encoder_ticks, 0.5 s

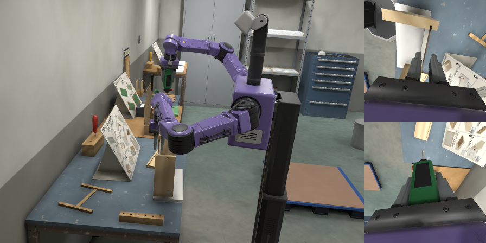R joints 138 49 61 98 65 123 -117, 504 -285 449, 10 -21 -97, 91 43 0, 46. L joints 75 46 103 117 41 117 131, 437 130 231, 2 -1 -100, 98 19 2, 20. Torso joints 826. Base. Camera 100 1570 878, 15 -93 -33, -98 -19 7
3613,2605,2744,3163,2783,3450,718,46,2897,2567,3216,3376,2511,3380,3541,20,826,0,0,2048

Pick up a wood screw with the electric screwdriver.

3613,2607,2745,3166,2783,3450,720,36,2958,2595,3253,3170,2530,3431,3440,20,827,0,0,2048
